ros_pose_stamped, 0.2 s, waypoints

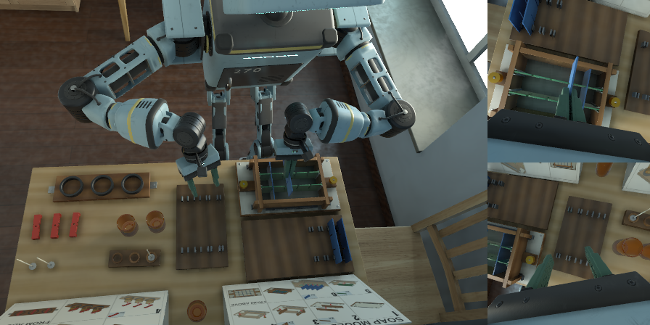R 462 -235 961, 40 15 -91, 35 -94 0, 60. L 433 39 917, 41 -3 -91, -9 -100 0, 2. Base. Camera 861 -299 1914, -43 18 -88, 18 98 11
right_pose: {position: {x: 0.4624, y: -0.2345, z: 0.9613}, orientation: {x: -0.961, y: -0.171, z: -0.213, w: 0.040}}
right_gripper: {position: 0.0604}
left_pose: {position: {x: 0.4329, y: 0.0390, z: 0.9173}, orientation: {x: 0.977, y: -0.043, z: 0.210, w: 0.007}}
left_gripper: {position: 0.0024}
base: {forward: 0.0000, left: 0.0000, turn_left: 0.000}

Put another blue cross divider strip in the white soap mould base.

right_pose: {position: {x: 0.4624, y: -0.2346, z: 0.9612}, orientation: {x: -0.961, y: -0.171, z: -0.213, w: 0.040}}
right_gripper: {position: 0.0595}
left_pose: {position: {x: 0.4348, y: 0.0372, z: 0.9101}, orientation: {x: 0.981, y: -0.043, z: 0.189, w: 0.007}}
left_gripper: {position: 0.0004}
base: {forward: 0.0000, left: 0.0004, turn_left: 0.000}
